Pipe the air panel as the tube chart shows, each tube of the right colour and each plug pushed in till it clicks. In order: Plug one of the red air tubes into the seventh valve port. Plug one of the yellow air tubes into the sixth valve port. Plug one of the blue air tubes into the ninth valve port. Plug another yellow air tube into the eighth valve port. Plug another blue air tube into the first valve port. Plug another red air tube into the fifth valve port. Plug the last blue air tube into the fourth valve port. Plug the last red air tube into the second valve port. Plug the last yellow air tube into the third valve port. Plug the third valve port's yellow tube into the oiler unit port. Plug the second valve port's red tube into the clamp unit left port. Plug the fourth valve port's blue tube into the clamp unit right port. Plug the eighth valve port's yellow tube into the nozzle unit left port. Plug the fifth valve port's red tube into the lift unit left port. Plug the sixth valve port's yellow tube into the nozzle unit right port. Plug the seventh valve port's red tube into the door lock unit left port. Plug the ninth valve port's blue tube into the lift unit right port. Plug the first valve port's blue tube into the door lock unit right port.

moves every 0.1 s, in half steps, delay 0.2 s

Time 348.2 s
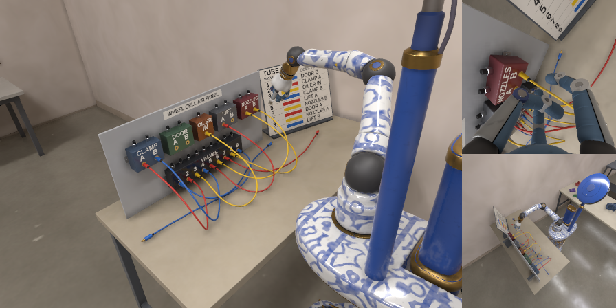C531 R542638590471583548543556429031t500528602i518510646m481510646e613587497

R557526523506536502500
R557542523508536502500
R557554523508536500500
R557558523508536500500
R555562523506536500500e487506509
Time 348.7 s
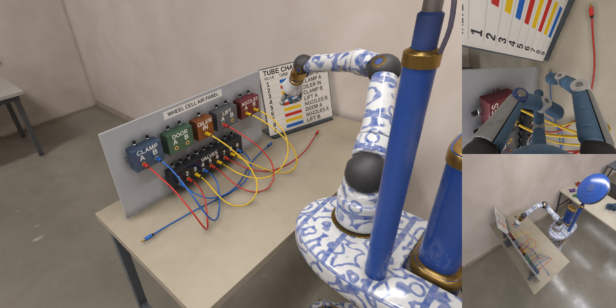C531 R558647596488579560517562423031t500528602i518511646m481510646e613583493

R556564525506536500500e485514515
R558564525508536498500e483516519
R555564523508536498500
R555564523508536500500
R556564525508536500500
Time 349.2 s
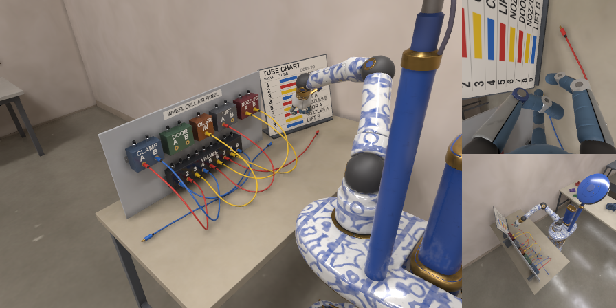C531 R574664603509575566492566426031t500528602i518511646m481510646e609587497

R556564527508536498500
R554570529506532498500
R552576531506528500500
R542580532506520500500e494570536
R528578532504512498500e494574532
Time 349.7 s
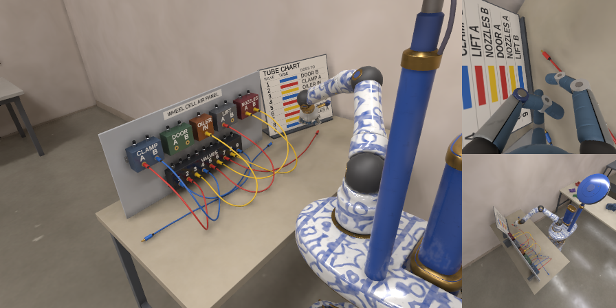C531 R588680609528571565473570434031t500528602i518511646m481510646e606595504

R518564527
R509544519
R505520510
hold
hold
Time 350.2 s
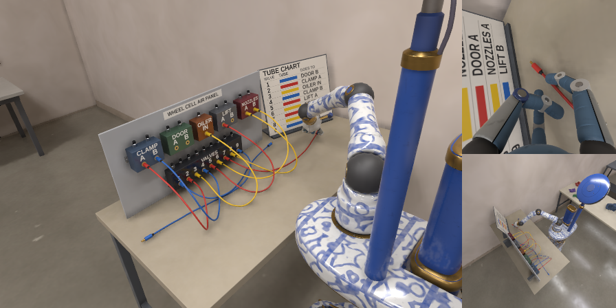C531 R595696616533569564468572438031t500528602i518511646m481510646e604612512

hold
hold
R500500500
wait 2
R507516512500500502500
R513530523500498502500
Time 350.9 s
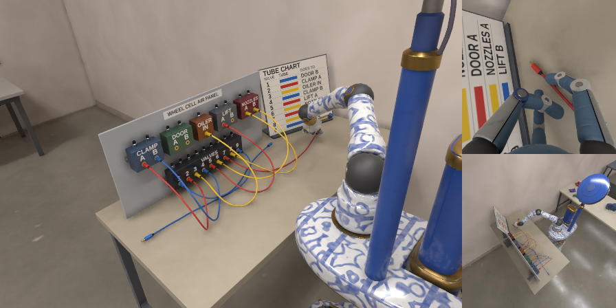C531 R595697616533569564469572438031t500528602i518511646m481510646e604612512

R514532527
R511526523
R509520517
R509516515
Ri501502501m500501501
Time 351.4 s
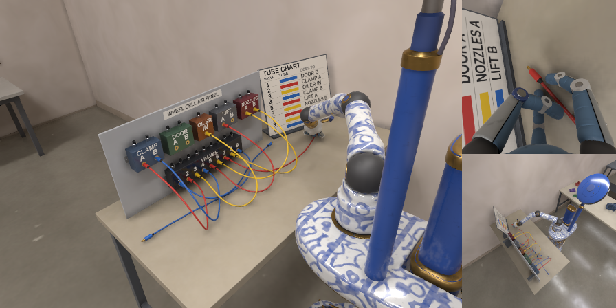C531 R597703622532570564468572438031t500528602i518510646m481510646e603620514

R502508504i502504503m500503502
Ri502507504m499506503
Ri502510504m498509504
Ri490500500m510500500
Ri483494492m517494492
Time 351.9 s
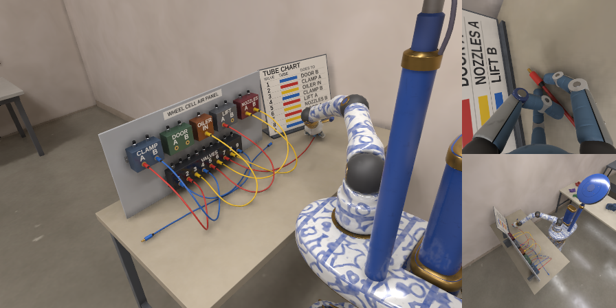C531 R598704623532569564469572438028t500528602i517508647m483509647e602623514

Ri484494491
Ri493499495m507499495
Ri493502497m507502497
Ri492502497
Ri492501497m508500497
hold
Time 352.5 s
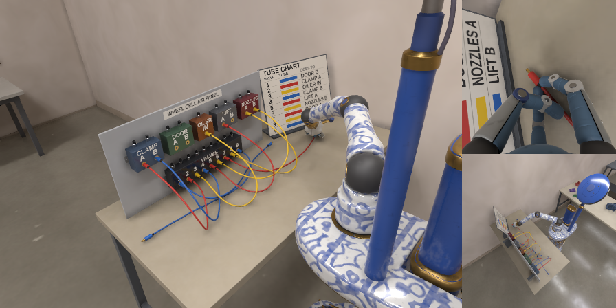C531 R598705623532569564469572438017t500528602i510504643m490504644e602623514

hold
hold
Rt500500499i485493491m515493491
hold
Ri485494491
Rt500500501i486498492m514498492
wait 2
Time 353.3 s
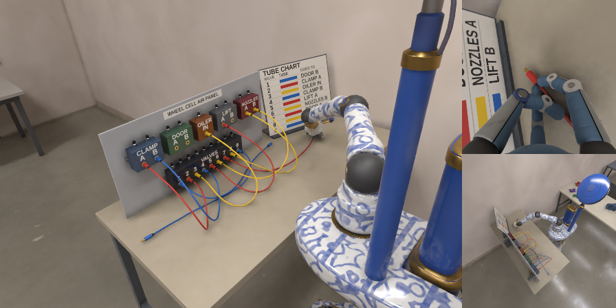C531 R598705623532570564469572438016t500528601i509500643m491500643e602623514

hold
hold
hold
R498474492
R495448480498498500500
R491448448496492502500
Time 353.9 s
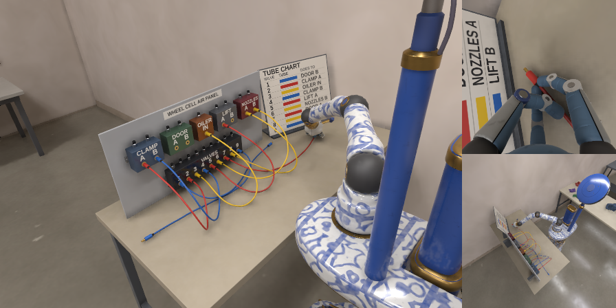C531 R598703623532569564469572438015t500529602i509500642m491500643e603621514

R489464417494488502500
R490474398490486503500
R490482392488484503500
R487488391488482503500e541430447
R487488391488482503500e535436448
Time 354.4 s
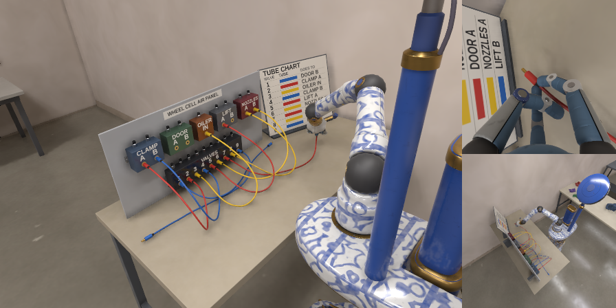C531 R595693602524573564474568431015t500528602i509500642m491500643e613599504

R486488393488482503500e525438446
R482488393486482503500e517440445
R476488395484480501500e509444447
R472488397484478501500
R468488398484478501500
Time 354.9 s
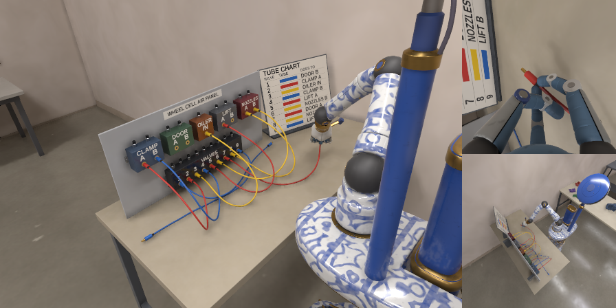C531 R590690573512580559486560422015t500529602i509500642m491500643e619582489

R464488398482476499500
R458488400480474499500
R452488403478474499500e467452452
R448488405478472497500
R444488409478470497500
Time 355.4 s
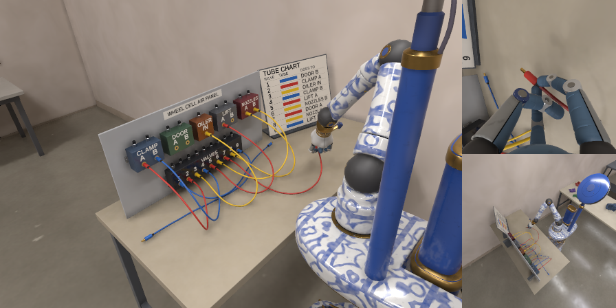C531 R580686546500588548505548412015t500528602i509500642m491500643e613568475

R439486413480472499500
R435482416482472499500e490480467
R429478420484472499500e500488472
R425474426486474499500
R420470433488476501500
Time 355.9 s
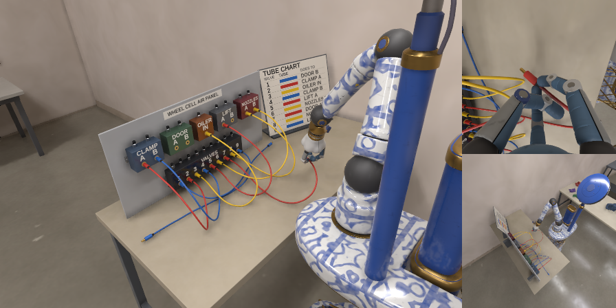C531 R563681523492594533528534410015t500529602i509500642m491500643e606560464

R418464441492478502500
R415460449494480502500
R411456455498480502500
R408452461500482504500
R408450463502484506500
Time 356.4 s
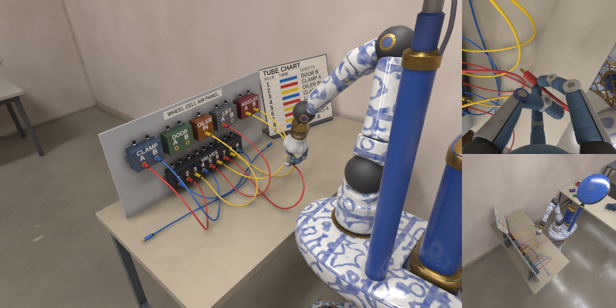C531 R541671508487596526545530416015t500528602i509500642m491500643e603557459

R408450467502484506500
R408450469504486506500
R408450469504486506500
R408450467504486506500
R410450469504486506500
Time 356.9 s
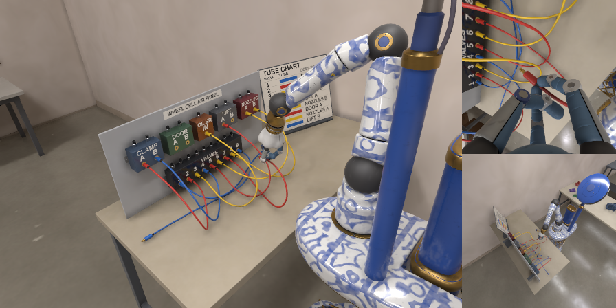C531 R516657499479594528555535424015t500529602i509500642m491500643e595556459

R408452473504486506500
R405458480506486506500
R401464488506488508500
R396474502509492510500
R395486516509496510500
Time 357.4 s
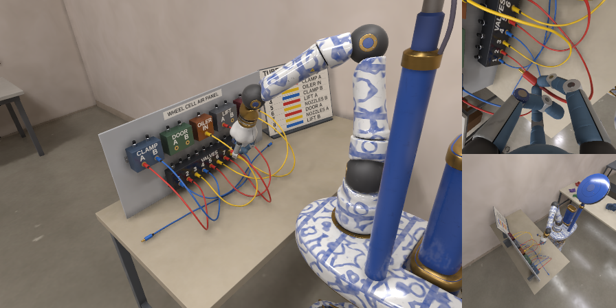C531 R491645492472591530562541433015t500528602i509500642m491500643e582556461

R397498526509498512500
R402506534511498511500e433538552
R404510536511498511500
R410512535511500511500
R430508528509500510500
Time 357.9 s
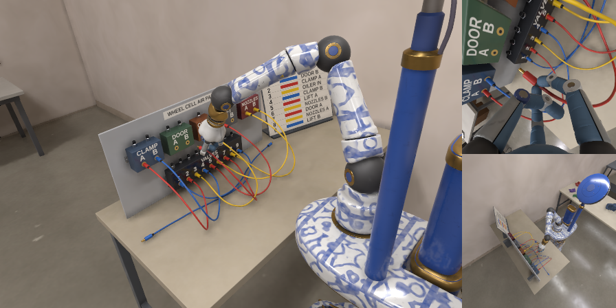C531 R463645499465586536561550438015t500529602i509500642m490501643e563565474

R453504521506500508500
R479502513
hold
hold
hold
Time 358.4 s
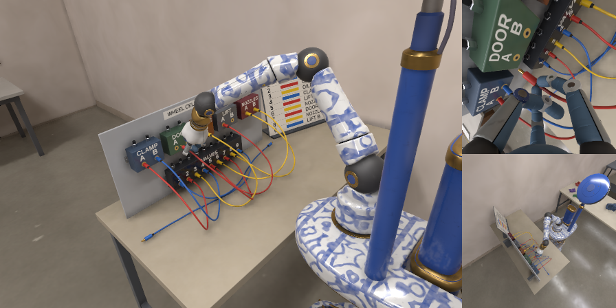C531 R452647504461583540558555441015t500528602i509500642m490501643e554570477

R500500500500500502500
hold
R494506506498502498500
R483520517492506492500
R475526524489506491500
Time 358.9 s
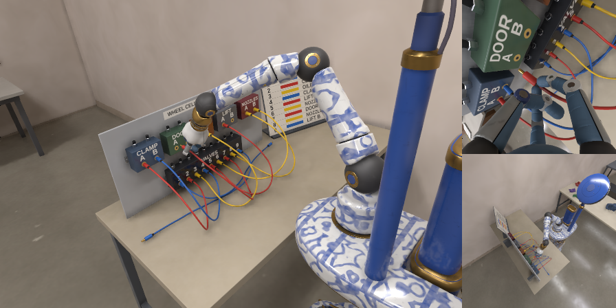C531 R452647504461583540558556440015t500529602i509500642m490501643e554571477

R475520526492504492500
R483510517496502496500
R492504508
R498500502500502500500
hold
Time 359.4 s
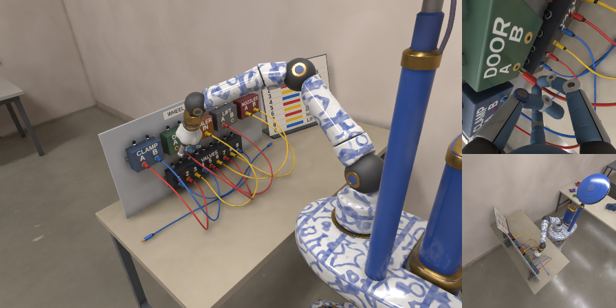C531 R447652509468588536559548435015t500528602i509500642m490501643e547578482

hold
hold
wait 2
R498500502498500498500
R496500504496500496500
R494500506496500496500
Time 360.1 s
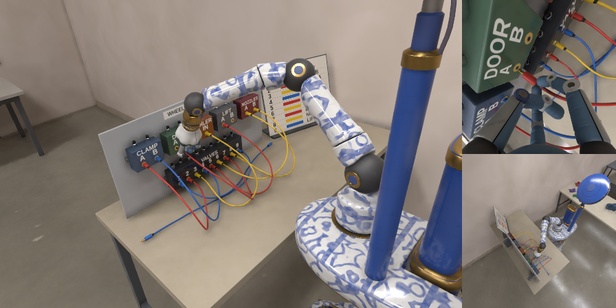C531 R447652509468588536558548434015t500529602i509500642m490501643e546579482

R492498506
R492498506
R492500506
R491496513
R487494517
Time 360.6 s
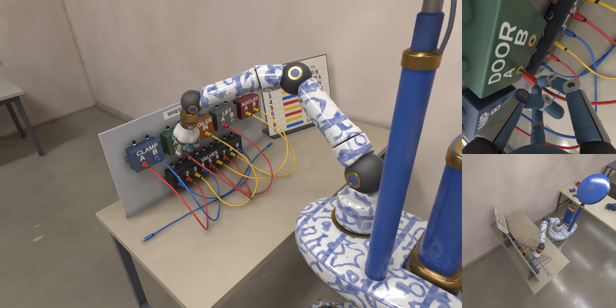C531 R445652511470589534559545433015t500528602i509500642m490501643e544581483

R481492521
R479494521
R479496521t500500499
R479500523
R483502521t500499500
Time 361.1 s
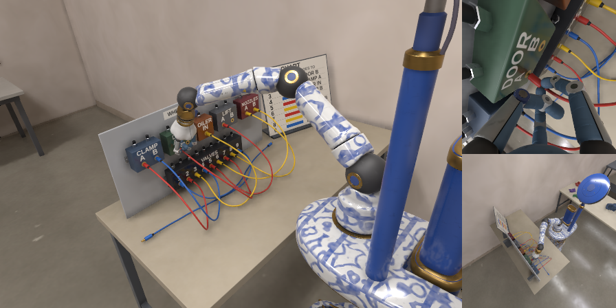C531 R442650514471590534560545433021t500529602i509509643m491511644e541584484

R489502513t500500501
R498502504
R506504494
R511508487
R515508485
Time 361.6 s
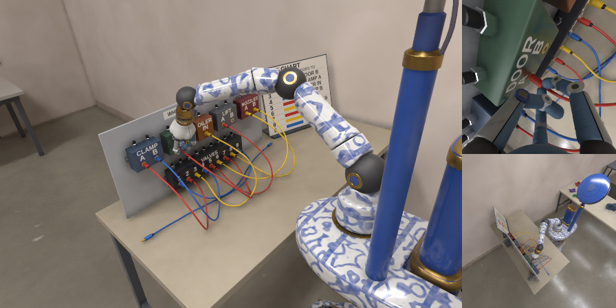C531 R442651514470589534559545433019t500528602i509507643m491508644e541584484

R511506489
Rt500499498
Rt500499499i487502494m514501493
hold
Rt500500501
hold
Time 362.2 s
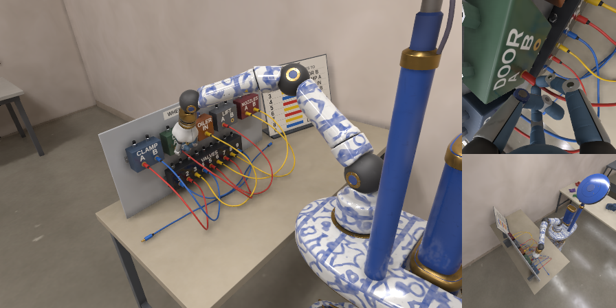C531 R444652512470589534559546433015t500528601i508498641m490500643e543582484

hold
Ri508505500m493504499
Rt500500498i507504499
Ri507504499m493504499
Ri510507502m490507502
Ri507508505m495507504
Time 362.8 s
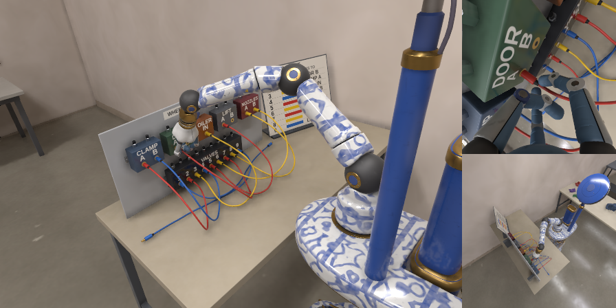C531 R444652512470589534559545433023t500528600i514502640m484503641e543582483

Ri503506504m498505504
Rt500500501i499503503m502503503
Rt500500502i498501502
Ri499501502
Rt500500502i499501501
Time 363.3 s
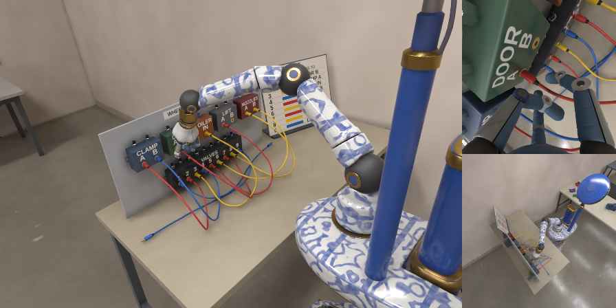C531 R444652512470589534559545433032t500528600i519509645m480510646e543582483

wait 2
R508482492
R517464481
R528448472
R534442466
R538448462
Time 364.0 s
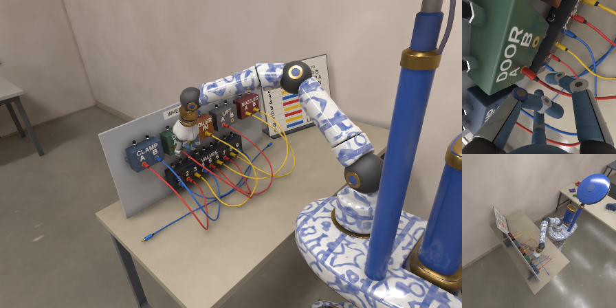C531 R446647509470589534559546433031t500528603i518511647m481510646e547577481

R538456460
R530470466
R523480477
R511492489
R504496498
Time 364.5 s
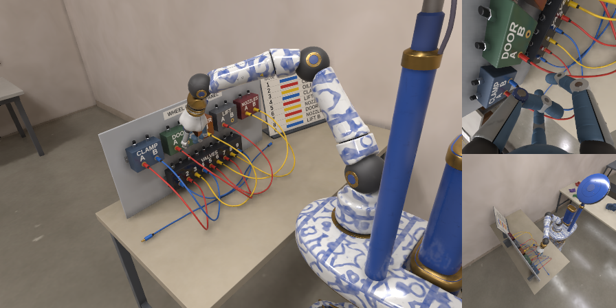C531 R455635500469589534559546433031t500528603i518511647m482510646e556568475

hold
hold
B500502500
B500510500
B501521500
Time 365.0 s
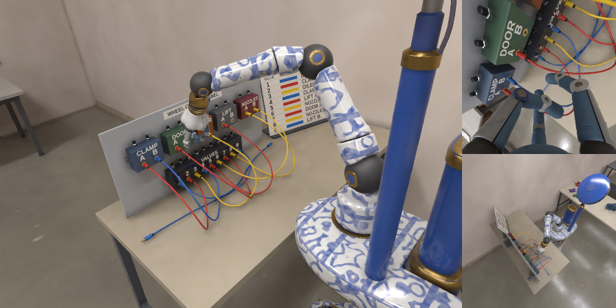C531 R456634499470589534559545433031t500528603i518511647m482510646e556568474

B501531500
B501539500
B501543500
B501544500
B501542499
